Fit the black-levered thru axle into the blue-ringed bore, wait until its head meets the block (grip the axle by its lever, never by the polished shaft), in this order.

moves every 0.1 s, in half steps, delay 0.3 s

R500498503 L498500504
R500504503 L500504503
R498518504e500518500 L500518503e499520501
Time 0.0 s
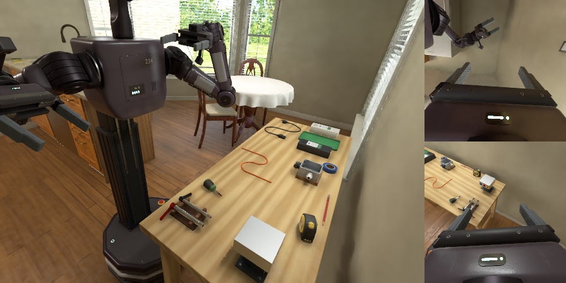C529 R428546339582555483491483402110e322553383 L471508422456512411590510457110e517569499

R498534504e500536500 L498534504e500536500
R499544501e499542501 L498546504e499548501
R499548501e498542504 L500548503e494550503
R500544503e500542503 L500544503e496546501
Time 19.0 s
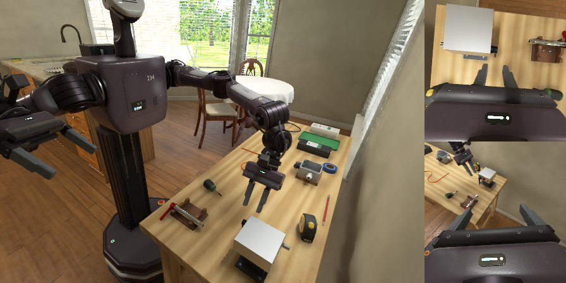C529 R428561339582555483491483402110e322568383 L531610362471587460419500559048e513542455

L472466529
L481482518500500500500
L494494508
hold
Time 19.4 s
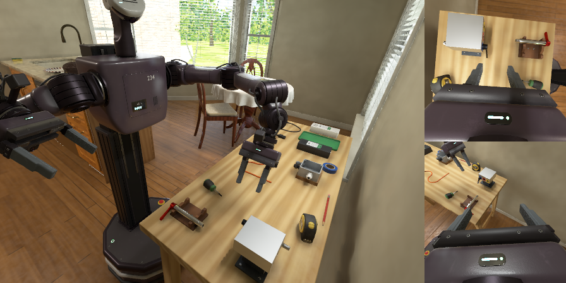C529 R428561339582555483491483402110e322568383 L526599370471587460419500559055e520539468

hold
hold
hold
hold
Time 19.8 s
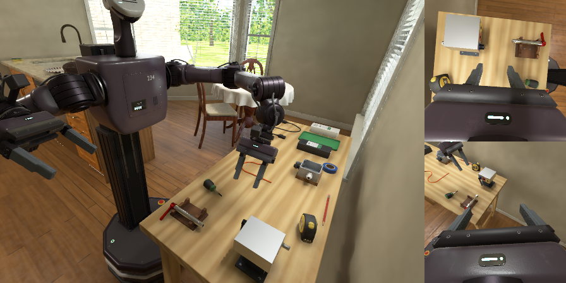C529 R428561339582555483491483402110e322568383 L526599370471587460419500559055e521539469

hold
hold
hold
hold
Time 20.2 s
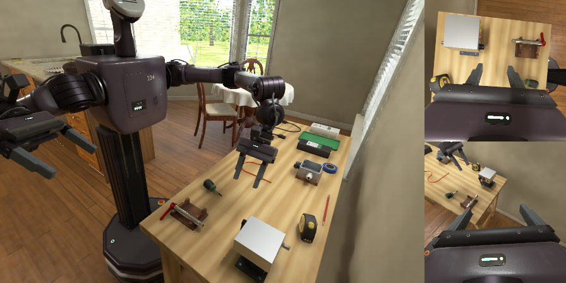C529 R428561339582555483491483402110e322568383 L526599370471587460419500559055e521539469

hold
hold
hold
hold
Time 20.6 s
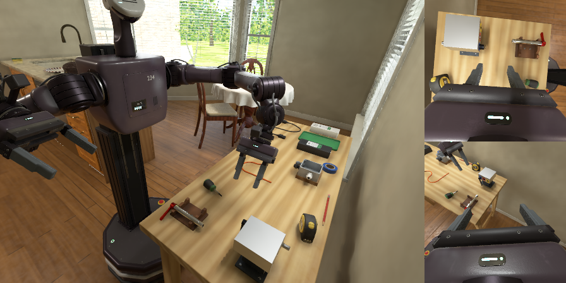C529 R428561339582555483491483402110e322568383 L526599370471587460419500559055e521539469

done
